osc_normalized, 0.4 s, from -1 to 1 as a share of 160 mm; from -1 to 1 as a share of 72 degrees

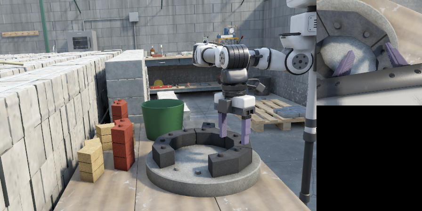R 503 427 113, 0 0 -100, -69 73 0, 72. Base. Camera 558 1240 389, 19 -96 -22, -98 -18 -5

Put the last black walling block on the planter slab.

[0.153, -0.655, 0.002, 0.004, 0.003, -0.549, -0.31, 0.000, 0.000, 0.000]
